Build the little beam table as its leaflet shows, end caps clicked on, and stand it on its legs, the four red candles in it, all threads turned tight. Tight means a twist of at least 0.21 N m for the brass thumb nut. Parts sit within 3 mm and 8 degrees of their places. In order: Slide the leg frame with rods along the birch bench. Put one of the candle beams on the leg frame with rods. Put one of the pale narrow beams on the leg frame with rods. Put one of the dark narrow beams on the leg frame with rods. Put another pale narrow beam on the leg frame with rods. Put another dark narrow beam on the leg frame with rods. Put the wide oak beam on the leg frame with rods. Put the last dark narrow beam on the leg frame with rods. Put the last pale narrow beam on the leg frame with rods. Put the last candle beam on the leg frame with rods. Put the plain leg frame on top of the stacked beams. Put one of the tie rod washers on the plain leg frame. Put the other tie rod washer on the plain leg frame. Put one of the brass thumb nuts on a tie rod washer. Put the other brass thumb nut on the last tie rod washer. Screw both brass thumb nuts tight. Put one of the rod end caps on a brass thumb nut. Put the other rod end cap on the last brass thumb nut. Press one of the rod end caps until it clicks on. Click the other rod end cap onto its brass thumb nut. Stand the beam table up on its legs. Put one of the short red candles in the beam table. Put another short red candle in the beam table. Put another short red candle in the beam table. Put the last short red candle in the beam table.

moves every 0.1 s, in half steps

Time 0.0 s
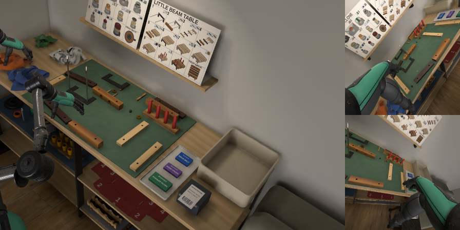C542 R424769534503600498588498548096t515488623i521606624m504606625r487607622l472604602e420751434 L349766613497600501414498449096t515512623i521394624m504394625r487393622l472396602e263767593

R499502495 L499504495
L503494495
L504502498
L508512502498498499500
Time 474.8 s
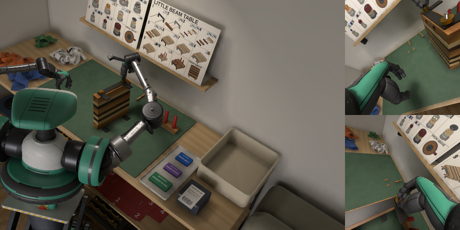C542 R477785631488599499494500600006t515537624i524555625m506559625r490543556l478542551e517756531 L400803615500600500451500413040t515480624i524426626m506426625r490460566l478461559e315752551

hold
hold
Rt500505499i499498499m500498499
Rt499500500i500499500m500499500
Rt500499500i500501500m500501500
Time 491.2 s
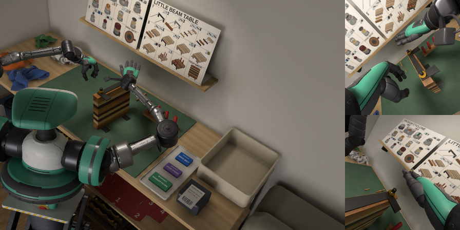C542 R482786625501589546501454589030t555604574i527644596m504653602r482642601l460623585e534762512 L433773610500600500435500424027t515474624i524433625m506433625r490460566l479461559e342737558

R458574575507500500500l500501498e464516565 L385478530e421516476
R469564565e465514559 L386488523e423524478
R477556554 L389498518e426528475
R488538537l500501499 L404500513e437528477
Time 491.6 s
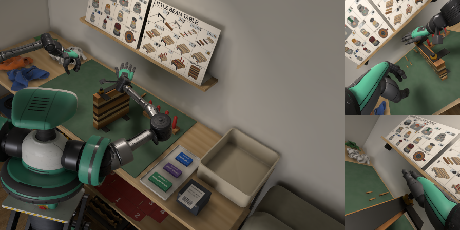C542 R476798637501589546501454589030t556604575i527644596m504653602r482642601l461622587e527765523 L411771614501600500435501424027t515474624i524433625m506433625r490460566l479461559e326741553

R493524524 L422496510e454522480
L448494506e471512485
Rl499501498 L467496504
Rl499501498 L486496501
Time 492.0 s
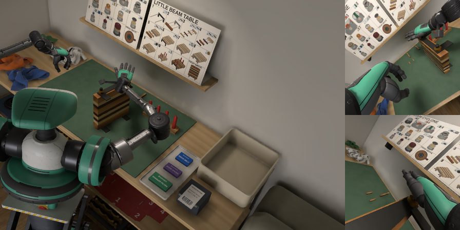C542 R475800639501588547501453588030t556604575i527644597m504653602r482642601l460623586e525766526 L401770616500600500434500425027t515474624i524433625m506433625r490460566l479461559e318745550

hold
R500500500l500501499
hold
Rl500502498
R498502499l500502498
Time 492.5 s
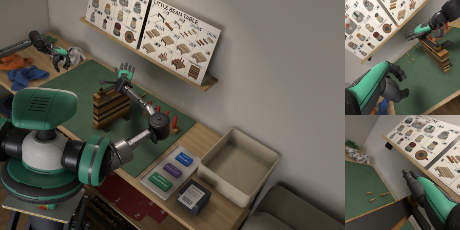C542 R475800639501588547501453588030t556604575i527644597m504653602r482642601l460623585e525766526 L401770616500600500434500424027t515474624i524433625m506432625r490460566l479461559e318745550

R498506499
R500514500
R500520500 L500500500
R500526500l500499500
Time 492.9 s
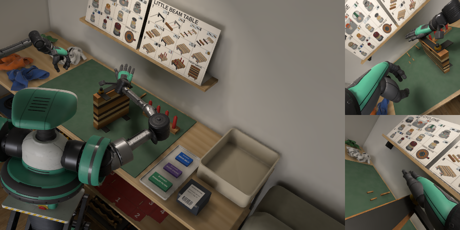C542 R475803639501588547501453588030t556604575i527644597m504653602r482642601l460624584e525768526 L401770616500600500434500424027t515474624i524433625m506433625r490460566l479461559e318745550

R500528500
R501530498l500499501
R501534498
R501536498
